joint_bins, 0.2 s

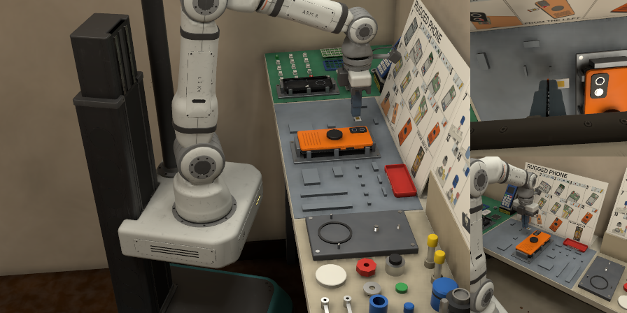R joints -26 1 114 0 65 9, 415 176 52, 0 0 -100, 30 -95 0, 2. Torso joints 246. Camera 584 -1363 930, -25 80 -55, 96 26 -6

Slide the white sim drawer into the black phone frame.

133 120 139 128 124 123 0 128
